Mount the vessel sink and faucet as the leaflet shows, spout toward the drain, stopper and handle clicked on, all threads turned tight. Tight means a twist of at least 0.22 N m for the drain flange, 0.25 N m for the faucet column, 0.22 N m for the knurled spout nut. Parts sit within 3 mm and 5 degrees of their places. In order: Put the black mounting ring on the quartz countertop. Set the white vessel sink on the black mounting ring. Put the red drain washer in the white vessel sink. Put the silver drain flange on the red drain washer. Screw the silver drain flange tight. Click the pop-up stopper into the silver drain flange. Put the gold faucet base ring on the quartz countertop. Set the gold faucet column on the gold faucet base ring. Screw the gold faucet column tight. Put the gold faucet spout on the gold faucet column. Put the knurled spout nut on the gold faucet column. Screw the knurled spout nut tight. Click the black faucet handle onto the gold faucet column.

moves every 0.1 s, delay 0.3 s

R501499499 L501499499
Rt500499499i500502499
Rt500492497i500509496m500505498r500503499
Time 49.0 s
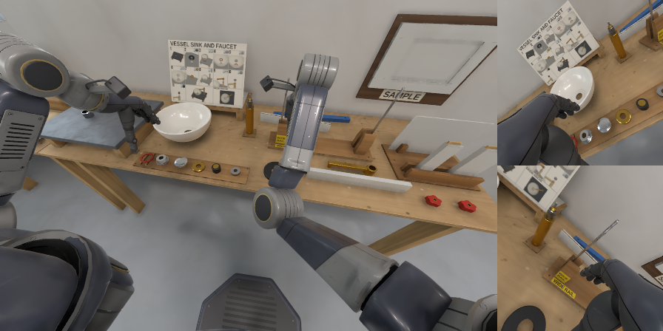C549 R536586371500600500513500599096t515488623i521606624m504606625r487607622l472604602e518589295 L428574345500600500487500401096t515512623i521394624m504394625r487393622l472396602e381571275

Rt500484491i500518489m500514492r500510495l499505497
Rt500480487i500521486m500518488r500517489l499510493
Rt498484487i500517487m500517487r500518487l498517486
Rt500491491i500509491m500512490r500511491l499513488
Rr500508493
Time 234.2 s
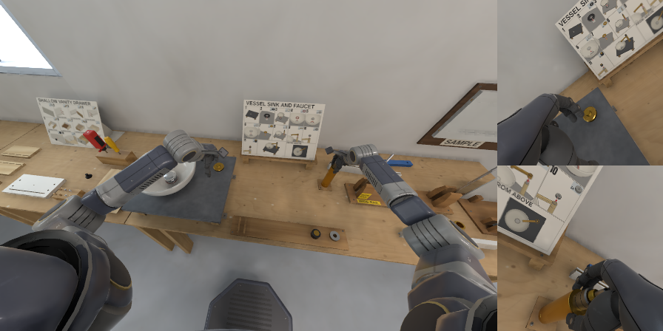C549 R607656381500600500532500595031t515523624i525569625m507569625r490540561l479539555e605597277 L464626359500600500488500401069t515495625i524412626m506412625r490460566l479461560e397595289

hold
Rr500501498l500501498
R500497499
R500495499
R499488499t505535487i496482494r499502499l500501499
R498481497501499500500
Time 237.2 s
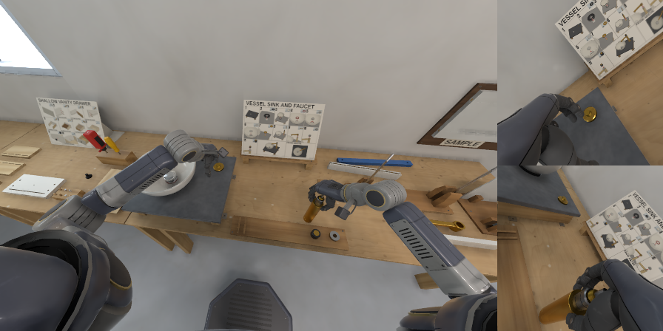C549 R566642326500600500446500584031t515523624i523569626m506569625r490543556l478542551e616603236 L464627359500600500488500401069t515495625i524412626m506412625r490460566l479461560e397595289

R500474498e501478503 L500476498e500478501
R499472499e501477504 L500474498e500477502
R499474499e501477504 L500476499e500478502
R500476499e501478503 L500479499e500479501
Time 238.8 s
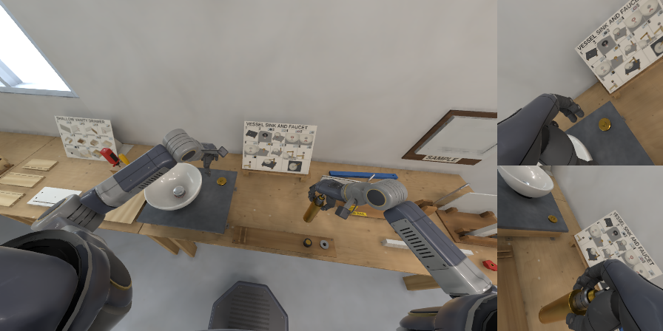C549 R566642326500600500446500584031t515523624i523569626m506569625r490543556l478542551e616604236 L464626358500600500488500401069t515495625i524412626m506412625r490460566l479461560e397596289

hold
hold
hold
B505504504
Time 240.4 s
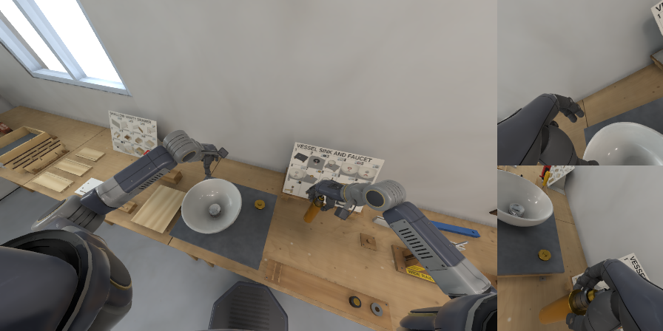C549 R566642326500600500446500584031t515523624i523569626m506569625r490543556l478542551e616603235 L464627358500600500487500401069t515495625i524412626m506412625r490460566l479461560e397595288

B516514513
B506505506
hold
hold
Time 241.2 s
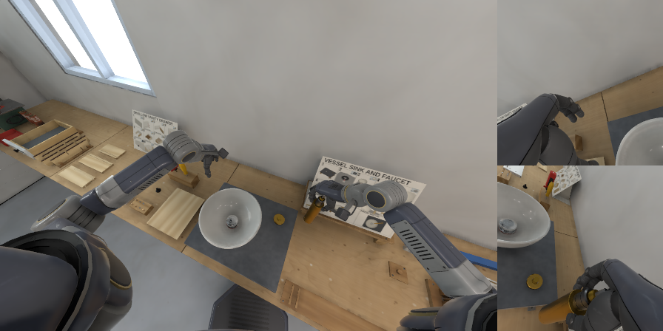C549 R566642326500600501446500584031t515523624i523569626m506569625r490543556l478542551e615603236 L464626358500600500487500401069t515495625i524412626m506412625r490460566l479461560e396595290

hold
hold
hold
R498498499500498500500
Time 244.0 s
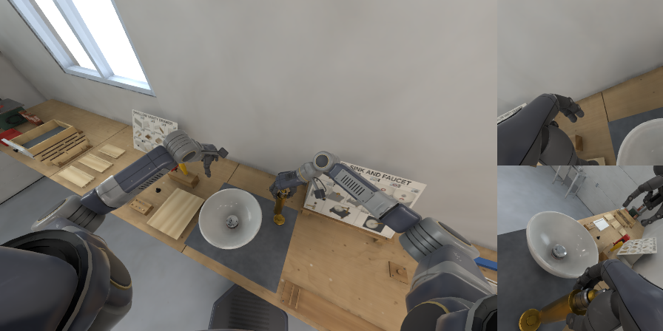C549 R536653340500600500400500509031t515523624i523569626m506569625r490543556l478542551e604599276 L464627358500600500488500401069t515495625i524412626m506412625r490460566l479461560e397595289

R508515488
R505513492
R502510496
R500508498
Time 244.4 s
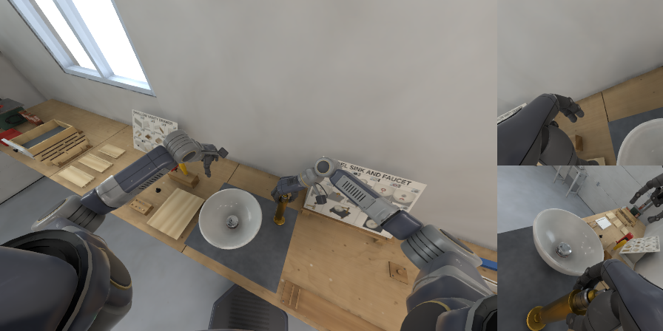C549 R538658336501600500400501509031t515523624i523569626m506569625r490543556l478542551e605601273 L464627358500600500488500401069t515495625i524412626m506412625r490460566l479461560e397595289

R500507499
R500505499
R500502498
R500500499
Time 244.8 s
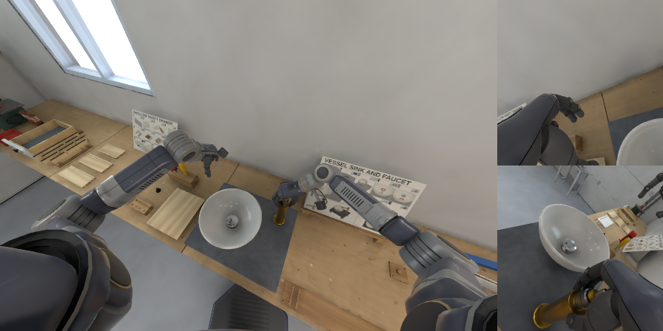C549 R539664335500600500400501509031t515523624i523569625m506569625r490543556l478542551e604604270 L464627358500600500488500401069t515495625i524412626m506412625r490460566l479461560e397595289

hold
hold
R500500499500510500500t505545480i497476491m500479491e504501494
R500500499500522500500t506547478i497475491m499478490
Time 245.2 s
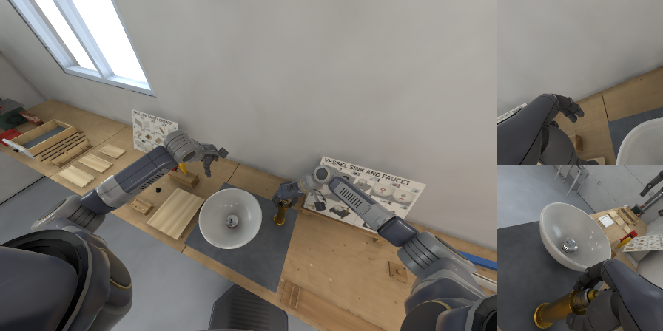C549 R539665336500600500400500509031t515523624i523569625m506569625r490543556l478542551e604605270 L464627359500600500488500401069t515495625i524412626m506412625r490460566l479461560e397595289

R500501499500533499500t506547477i497475490m499477490
R500501498500541499500
R500501498500544499500
R500501498500544500500
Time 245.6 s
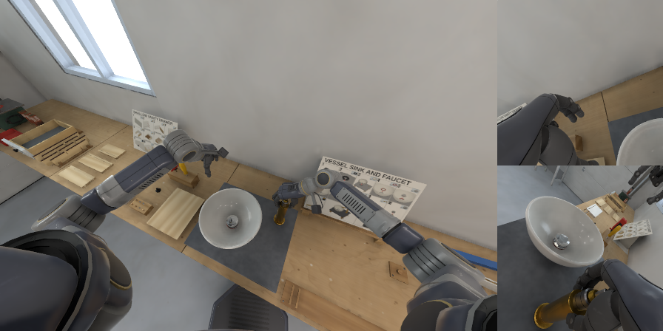C549 R539665336500600500403500525031t515523624i523569625m506569625r490543556l478542551e605606267 L464627359500600500488500401069t515495625i524412626m506412625r490460566l479461560e397595289

R500501499500545500500
R500501499500546499500
R499500499500548499500
R500500499500549499500
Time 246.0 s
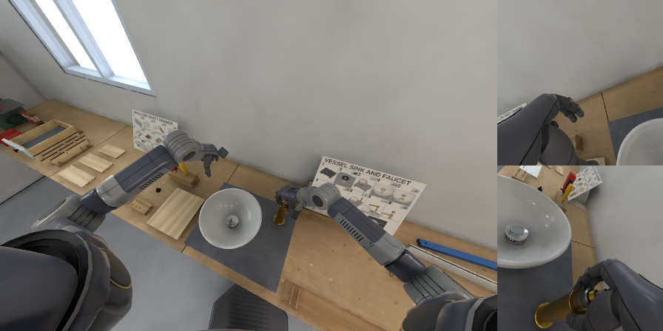C549 R539665336500600500437501578031t515523624i522569625m505569625r490543556l478542551e604614254 L464626359500600500488500401069t515495625i524412626m506412625r490460566l479461560e397595289

R500500499500549499500
R500500498500550499500e469506522
R500501498500550499500
R500500498500549499500
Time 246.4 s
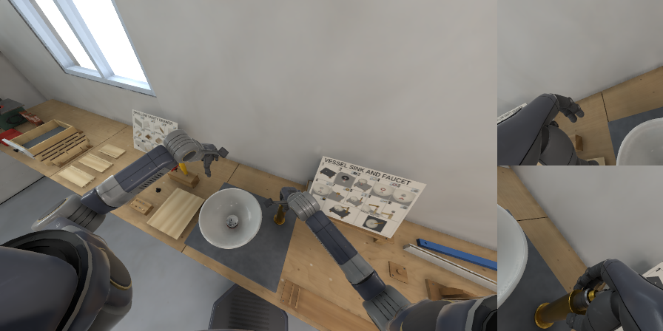C549 R539665336500600500504500600031t515523624i522569625m505569625r490543556l478542551e584628247 L464626359500600500488500401069t515495625i524412626m506412625r490460566l479461560e397595290

R500500498500549499500e480489547
R500500498499550499500
R500500498499544499500
R500499498500534500500
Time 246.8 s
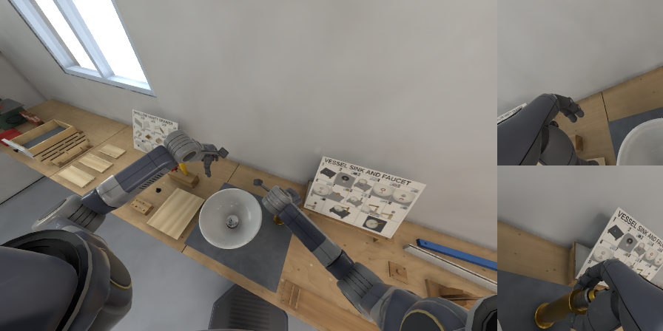C549 R539665336500600501577500564031t515523624i522569625m505569625r490543556l478542551e573629259 L464627359500600500488500401069t515495625i524412626m506412625r490460566l479461560e398595289

R500499498500521500500e483496511
R500499498500509500500
hold
hold
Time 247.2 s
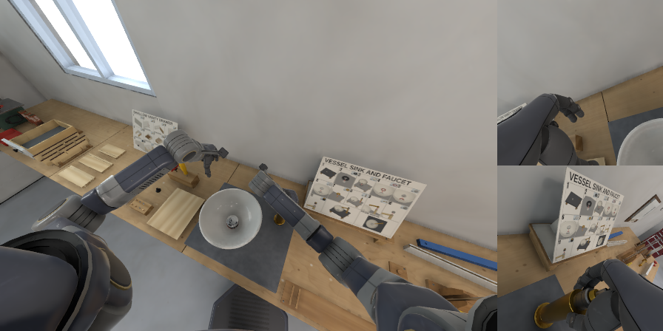C549 R540665336501600500599499510031t515524624i522569625m505569625r490543556l478542551e563624273 L464627359500600500488500401069t515495625i524412626m506412625r490460566l479461560e398595289

R500501498t503536486i499480494m500482493
R500500498500498500500t501513497i500493498m500493498
Rt500499500i500501500m500501500
R500499499500496500500t499498500i499502500m500502500
R500499499500488500500t499497500i499503500m500503500
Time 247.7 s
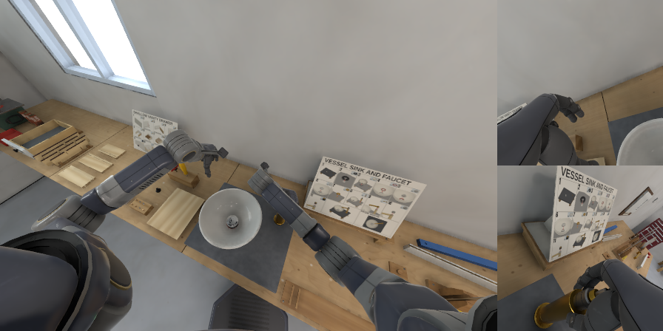C549 R539665336501600500600499506031t515524624i523569625m505569625r490543556l478542551e561624274 L464627358500600500488500401069t515495625i524412626m506412625r490460566l479461560e397595289

R501500499500477500500t499496500i499503500m500503500
R502500498500464500500t500489500i500512500m500511500r500498504l500498504
R501500498500454501500t500491500i501510500m501511500r500499504l500499503
R501500498500450501500t500495500i501505500m501505500r500498507l501498506e519513455
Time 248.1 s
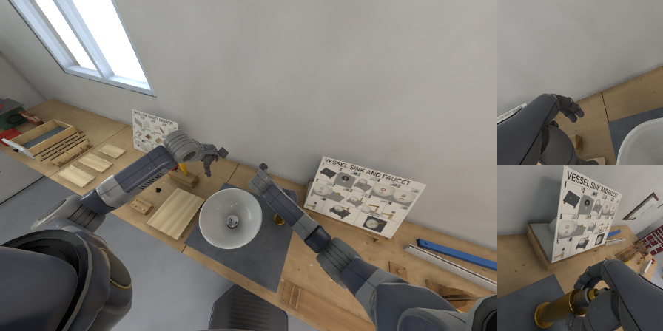C549 R539665336501600500599499511036t515521624i523572626m505572626r490543556l478542551e562625272 L464627359500600500488500401069t515495625i524412626m506412625r490460566l479461560e398595289

R501500498500449500500i501499500l501500503
R500500498500450500500r500500504l500500503
R500499499500452500500r500500502l500500502
R501499500501454500500r500500502e499502476
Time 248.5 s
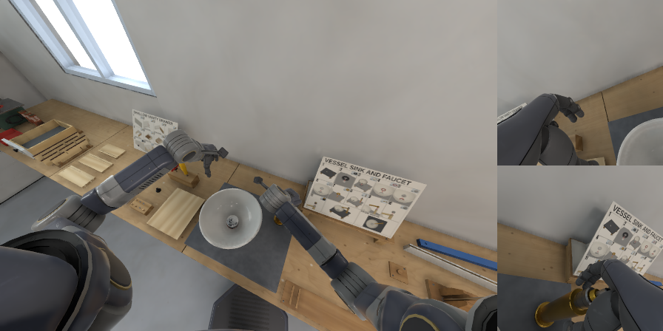C549 R540665336500600500570500571056t515512624i523583626m506583626r490541560l478540554e570630256 L464627359500600500488500401069t515495625i524412626m506412625r490460566l479461560e398595289

R501499500501454500500
R502499500501452500500r500500501l501500501
R502500499500450500500r500500501
R503501498499449500500
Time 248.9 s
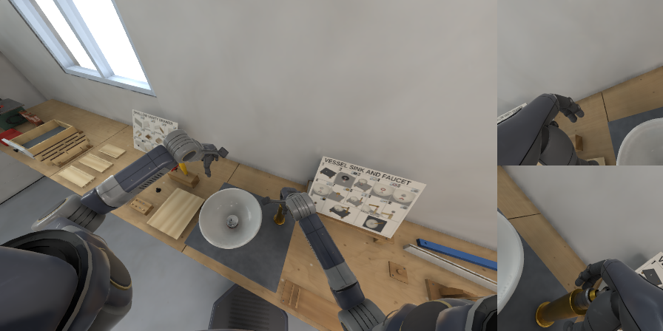C549 R539665336500600499504501600055t515512624i524581626m506582626r490541565l478540558e569633240 L464626359500600500488500401069t515495625i524412626m506412625r490460566l479461560e398595290

R503501498499448500500l500499501
R502500499499448500500
R501498499499449501500
R500497500500449501500
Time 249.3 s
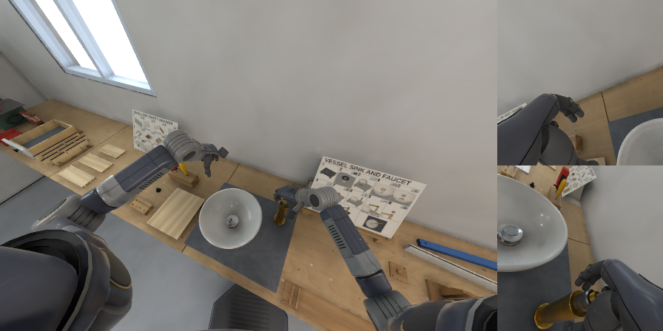C549 R539665336501600500435501576055t515512624i524581626m506581626r490541566l479540559e586627247 L464626359500600500488500401069t515495625i524412626m506412625r490460566l479461560e397595289

R500498500500448501500e499469553
R500498499500448500500
R500498500500449500500
R500499499500449500500
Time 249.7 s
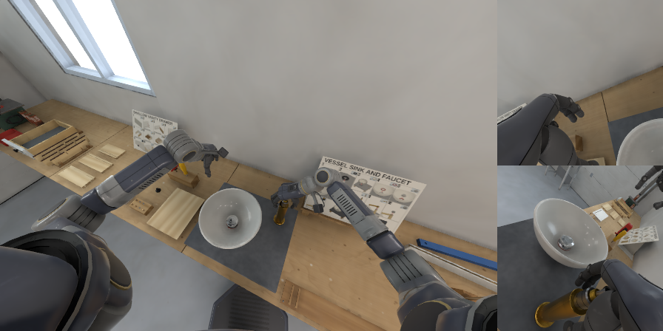C549 R540665335501600500400501508055t515512624i524581626m506581626r490540566l478539560e596614266 L464626359500600500488500401069t515495625i524412626m506412625r490460566l479461560e397595289

R500499499500449500500e467474542
R500499499500449500500
R500499499500449500500
R500499498500456500500
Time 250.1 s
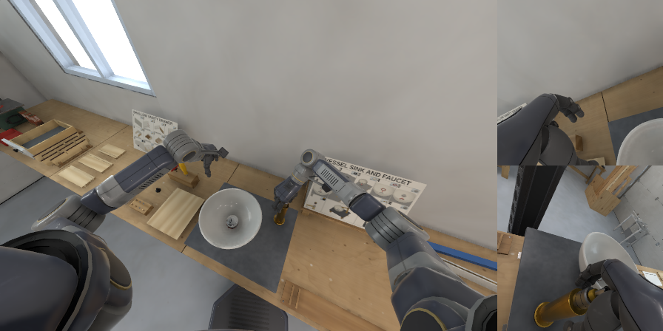C549 R540665335501600500424501435055t515512624i524581626m506581626r490540566l478539560e588602287 L464627358500600500488500401069t515495625i524412626m506412625r490460566l479461560e397595289

R500499499500466500500e479488513
R501499499500479500500
R502499499500492500500
R502500498
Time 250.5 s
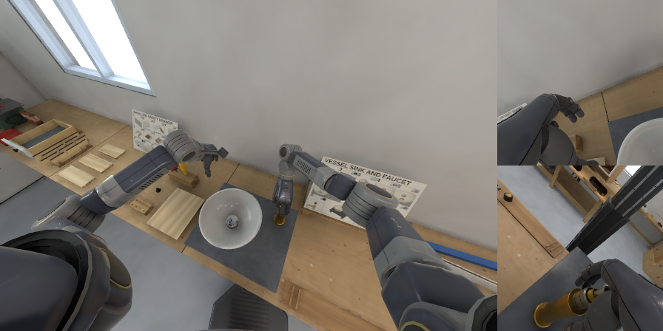C549 R540665335500600500487500401055t515512624i524581626m506581626r490540566l478539560e575594299 L464627358500600500488500401069t515495625i524412626m506412625r490460566l479461560e398595289

hold
hold
hold
R500500498500501500500t500505500i500495500m500494500
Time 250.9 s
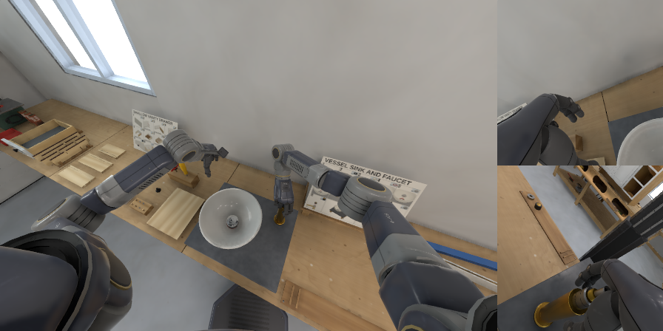C549 R540664336500600500507500400055t515512624i524581626m506581626r490540566l478539560e572592301 L464626358500600500488500401069t515495625i524412626m506412625r490460566l479461560e398595289

hold
R500499498500502500500t500505500i500495500m500494500
Rt500504500i500494500m500494500
R501499499500501500500t500504500i500494500m500494500
R501500499500502500500t500504500i500494500m500494500
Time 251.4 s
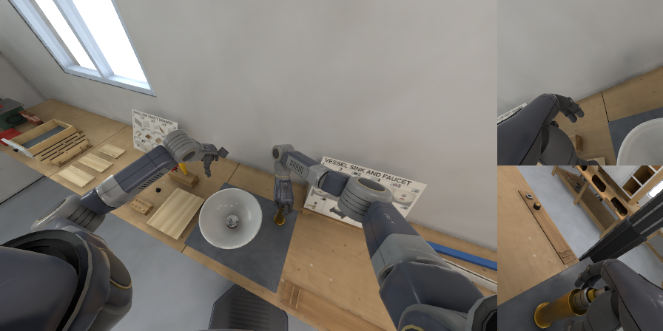C549 R540665335501600500506500400050t515514624i524579626m506578626r490540566l478539560e572592301 L464626358500600500488500401069t515495625i524412626m506412625r490460566l479461560e398595289

Rt500504500i500494500m500499500
R501499499501501500500t500504500i500499500
R501499499501502500500t501508499i499494499m500494498
Rt502525493i498486496m500485495r500500497l501501498
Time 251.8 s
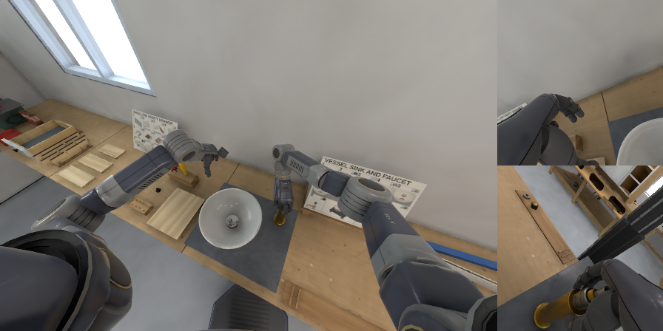C549 R539665335501600500503500400037t515520624i524572626m506571626r490540566l478539560e572593301 L464626358500600500488500401069t515495625i524412626m506412625r490460566l479461560e397595289

R501500499500501501500t504539485i497478493m499478491
R501499499500503500500t505541482i497477492m499478490r500500497l501500497
R500499499500512500500t505543481i497475491m499476489r500500497l500500497
R500499499500523500500t506543481m499475489
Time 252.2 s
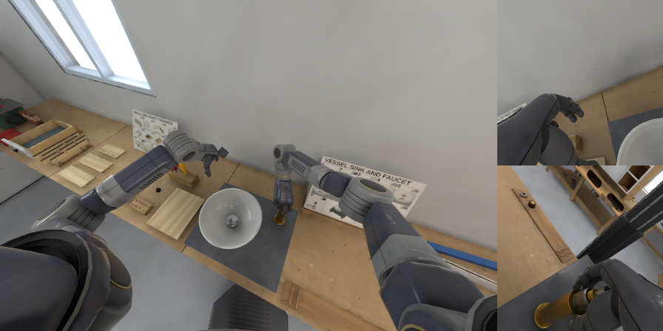C549 R540665335501600500500500400033t515522624i524570626m506570626r490540565l479539559e573593301 L464626359500600500488500401069t515495625i524412626m506412625r490460566l479461560e398595289

R501499498501536500500t506545478i496473490m499474488r500500497l500500498
R501499498501545500500t506546478m499473488r500500497l501501498e530513479
R500500499500549501500t506546477m499474488l501501498
R500500499500551500500i498472490r500501497l500501498
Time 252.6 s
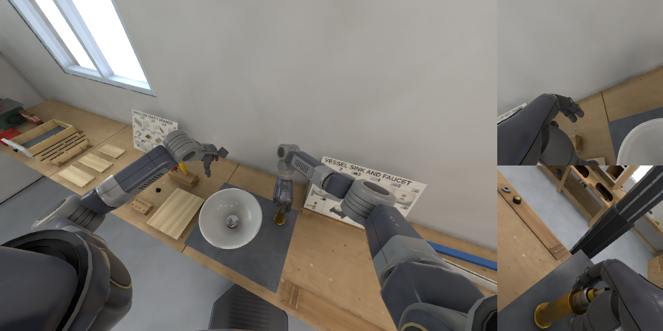C549 R540665335501600500482500402031t515524624i524569626m506570626r490540561l479540556e576594299 L464626358500600500488500401069t515495625i524412626m506412625r490460566l479461560e398595289

R500500499501551500500e530524459
R500500498501551500500
R500500497500550500500t505546477i493472489m505479490r500501499l500501498
R500500497500550500500e509525452
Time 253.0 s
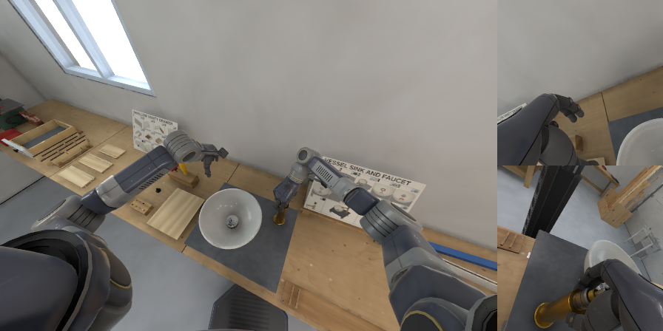C549 R539665336501600500421501439030t516524624i523570626m501567625r490541558l479541553e589603287 L464627358500600500488500401069t515495625i524412626m506412625r490460566l479461560e397595289

R500500496500550500500
R500501496499550500500r499501499
R499501496499551499500
R498500496500551499500
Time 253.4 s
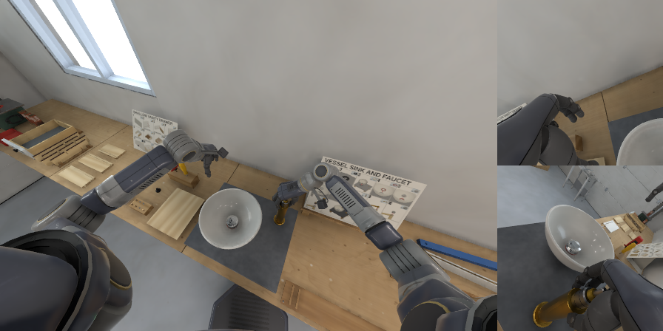C549 R540665336500600501401500511030t514524624i524570626m505567625r490542557l478542551e597614266 L464627358500600500488500401069t515495625i524412626m506412625r490460566l479461560e397595289

R498500496500550500500
R497500497499550500500
R497500497499549499500
R497500497500548499500
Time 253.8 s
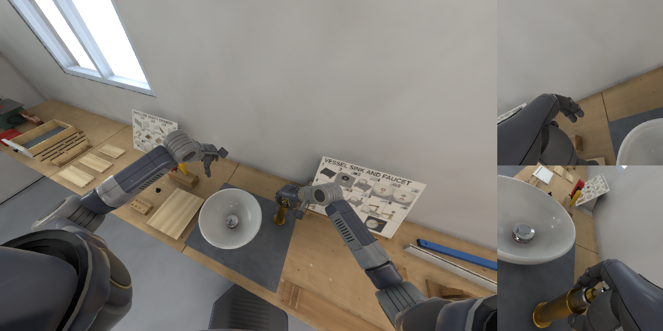C549 R540665336500600501437500578030t512524624i522570626m506567625r490542556l478542551e588626246 L464627358500600500488500401069t515495625i524412626m506412625r490460566l479461560e397595289

R497500497499548499500t510547477r500501500
R497500498499548499500e508494539
R497500499500549499500
R497500499500550499500
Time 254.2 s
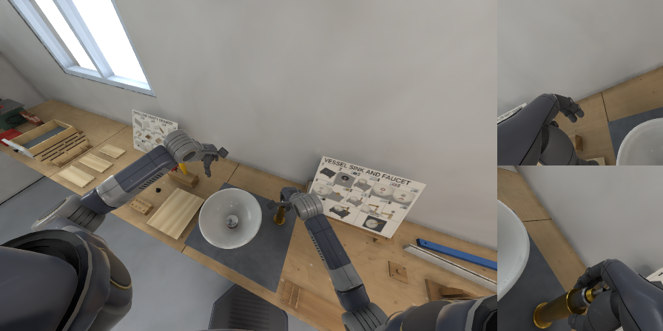C549 R540665336500600500507500600030t512523624i522569626m506567625r489542556l478542551e569633240 L464626359500600500488500401069t515495625i524412626m506412625r490460566l479461560e397595290

R497499500500551499500
R498499501500550500500e481484550 L499500500
R498499501500542500500
R498499501500531499500
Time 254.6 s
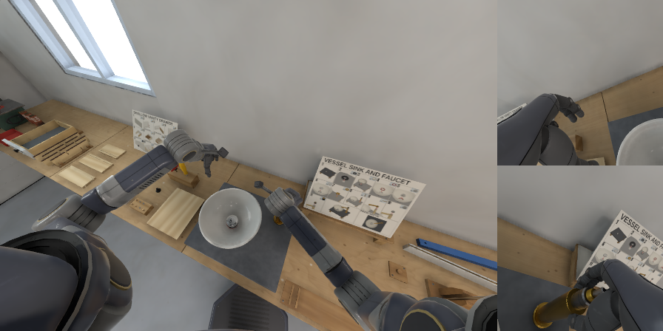C549 R540665336500600501566500575030t513523624i522569626m506567625r490543556l478542551e569630257 L464626359500600500488500401069t515495625i524412626m506412625r490460566l479461560e397595290

R499499501500518500500e485494513
hold
hold
Rt511547476
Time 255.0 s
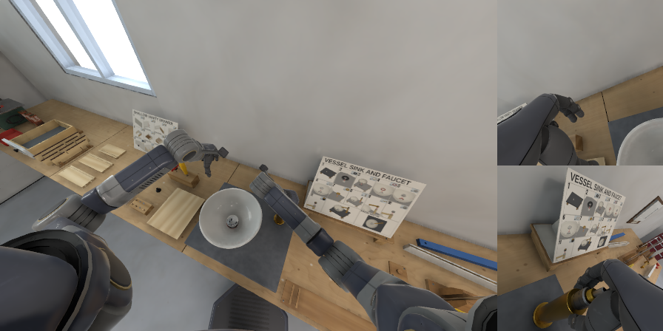C549 R540665335501600501599499511030t512523624i522570626m506567625r490543556l478542551e562625273 L464627359500600500488500401069t515495625i524412626m506412625r490460566l479461560e398595290

Rt510541482i499475491m499480491
Rt504519495i500489497m500491497
R499499502500498500500t499500500i499500500m500501500
Rt499498500i498502500m500502500
